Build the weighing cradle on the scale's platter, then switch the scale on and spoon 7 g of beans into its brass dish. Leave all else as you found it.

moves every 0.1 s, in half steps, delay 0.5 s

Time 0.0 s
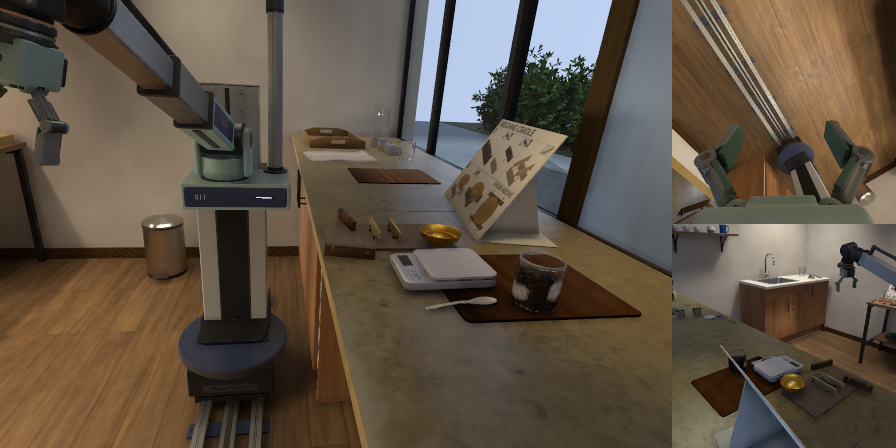C521 R403528370478597488407483531096e415482399

hold
B495500500
B482500500
B466500500
B453500500
B447500500
B449500500
B458500500
B474500500
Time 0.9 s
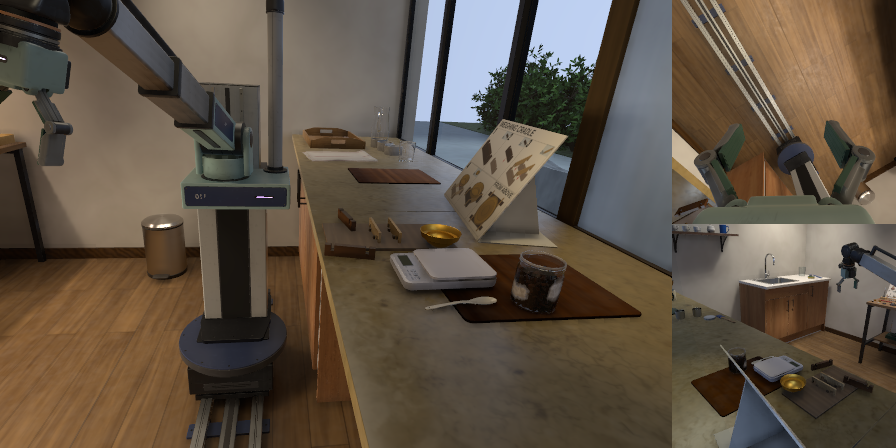C521 R402528376478597489407483531096e414482406

B490500500
hold
hold
hold
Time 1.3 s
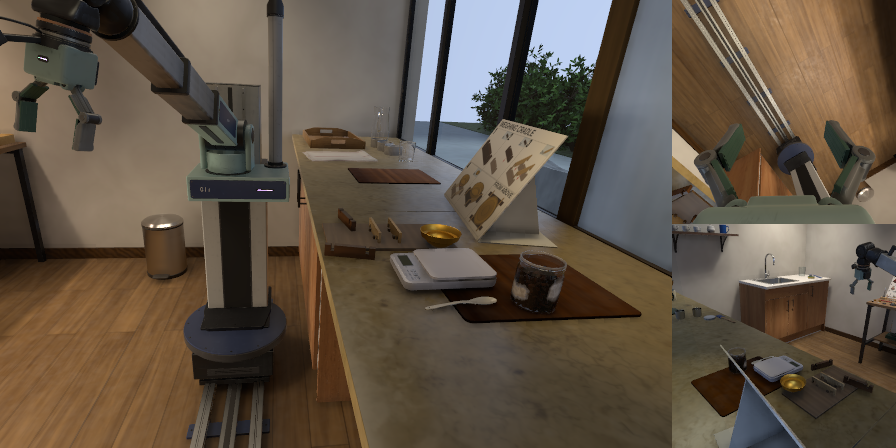C521 R399527398478597488407483531096e411481427

hold
hold
R504500502496500503500
R510500503491502505496
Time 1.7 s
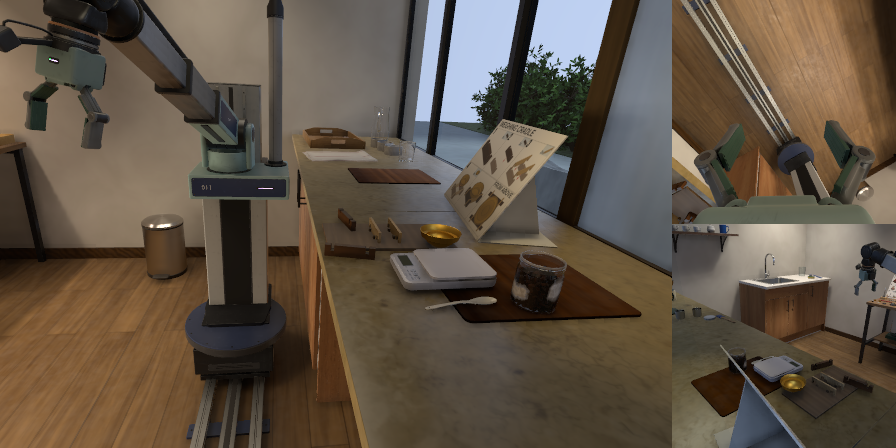C521 R399528399478597488407483531096e411482429

R520502505480504508500
R530502508471504513493
R539504511462504517500
R545506513457504519497
R547508514454502520500
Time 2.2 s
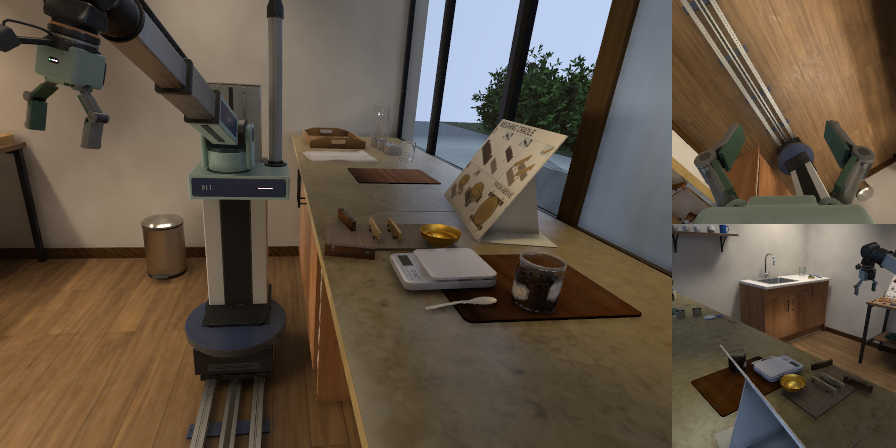C521 R399528400477597487407483532096e412482430

R549508513453500519497
R551508514454498517500
R553508515452496516496
R555508516453494514500
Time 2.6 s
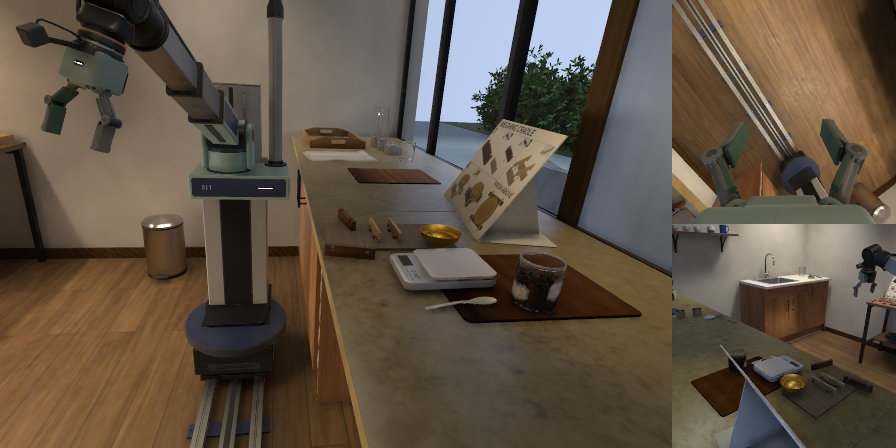C521 R405528401469591471409481538086e420486441

R555510516451490514497
R557510515451488514500
R558510518452486512496
R560510519454484511500
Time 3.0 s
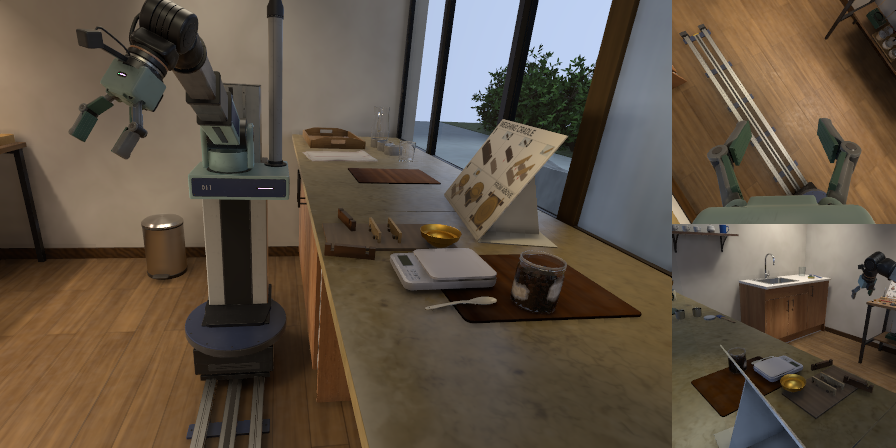C521 R413530403461576449411483542078e431495456

R562512519454480511496
R563512518457476510500
R564514519458474508496
R566512519461470507500
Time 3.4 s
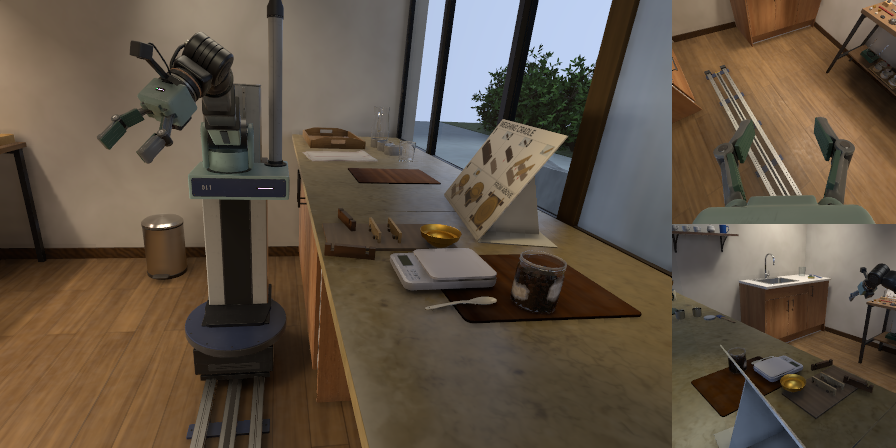C521 R422531406459556428410487541071e440506470

R568514520461468507496
R570514521463464506500
R570514521466462505496
R569516523471460505500
